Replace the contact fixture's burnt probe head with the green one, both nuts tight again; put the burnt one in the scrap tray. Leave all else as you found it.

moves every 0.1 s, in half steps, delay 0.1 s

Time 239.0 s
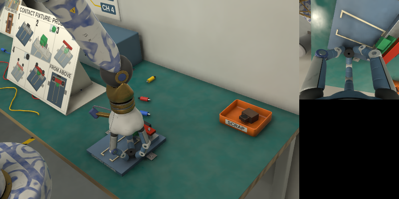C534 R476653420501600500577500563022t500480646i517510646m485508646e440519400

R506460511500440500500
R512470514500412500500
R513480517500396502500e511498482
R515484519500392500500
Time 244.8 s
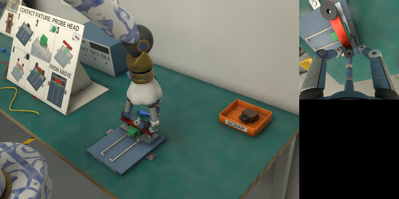C534 R489644436500600500596500471022t500481646i517510646m484509647e437524412

R500498500500612500500
R500498500498612500500
R500498500498612500500
R500498500498614498500
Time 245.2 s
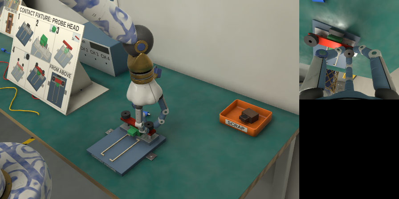C534 R488644436499600500542500409022t500481646i517509646m484509646e432526418

R500498500500612498500
R500498500500612500500
R500498500500614500500i485494493m515491492
R500498500498612500500
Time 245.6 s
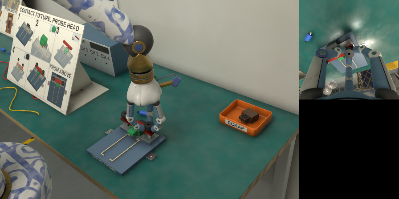C534 R488644436499600500460500408022t500481646i517510646m484509647e427530425

R500498498498612500500
R500498498500614500500
R500498498500606498500
R500498498500566500500
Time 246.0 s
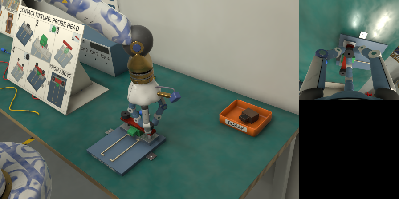C534 R488644436500600501406500466022t500481646i516510646m484509647e423534430

R500498498500526500500
Ri487492493m516492491
hold
R500498498498498500500t500508497i490494495m512494494
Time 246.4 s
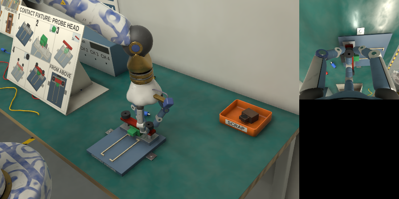C534 R488644436500600501403500477022t500481646i516510646m484509647e422535431

R500498498498496500500t500503499i496498498m504498498
R500498498500490500500t500499500i500501500m499500500
R500498498500474500500t500499500i501501500m499501500
R500498498500452500500t500498500i502501500m499501500
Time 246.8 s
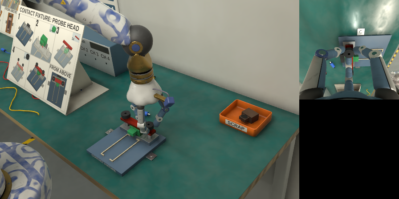C534 R488644436500600500405500468025t500479646i517511646m481509647e423534431

R500498500500424500500t500498500i503501500m499501500
R500498500500400500500t500494500i505502500m495504499
R500500500500388502500t500494500i505502500m494505499
R500500500500388500500t500496500m496504499
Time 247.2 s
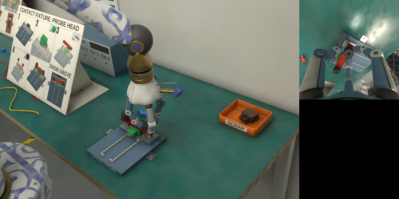C534 R488644436500600500446500416035t500474646i521513646m477512646e426530426

R500498500502388500500i503501500
R500498500500388500500
R500500500500388500500
R500500500500388502500
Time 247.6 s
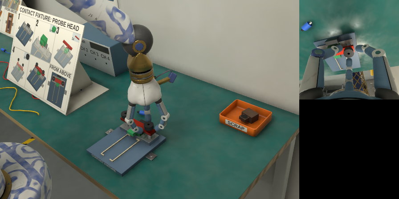C534 R489644436500600499527499404039t500472646i524514646m476514646e431526419

R500500498502386502500
R500498500502388500500
R500498500502388500500
R500500500500388500500
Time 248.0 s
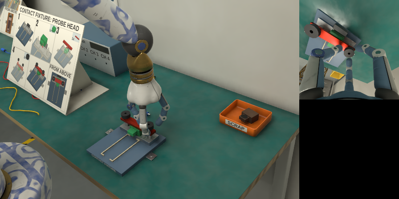C534 R488644436500600500590500456039t500472646i524514646m476514646e436524413

R500500500500388500500
R500500500500388500500
R500500500500388500500
R500500500500388502500e518498477
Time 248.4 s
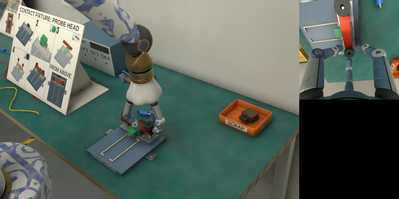C534 R489644436501600500588500547039t500472646i524514646m476514646e440523407

R500498500502388502500
R500498500502388500500
R500500498500386500500
R500500500500386500500
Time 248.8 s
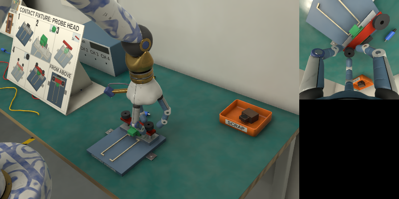C534 R489644435501600500534500594039t500472646i524514646m476514646e445522401

R500500500500388500500
R500500500502388500500
R500500500500386500500
R500500500500388500500
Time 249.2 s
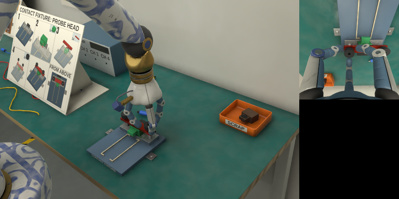C534 R489644436501600500452500588039t500472646i524514646m476514646e450523395

R500500500500388500500
R500498498502388500500
R500498500502388500500
R500500500500388500500
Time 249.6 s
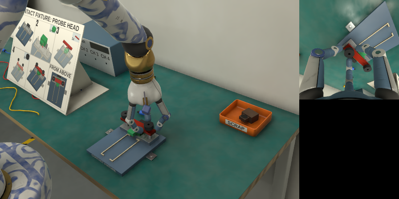C534 R489644436500600501401500513039t500472646i524514646m476514646e454525388

R500500500500388500500
R500500500500388500500
R500500500502388500500
R500500500502396500500
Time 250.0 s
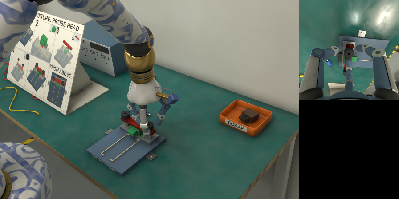C534 R489644436500600500418500443039t500472646i524514646m476514646e460528382

R500500500500434500500
R500500500
hold
hold
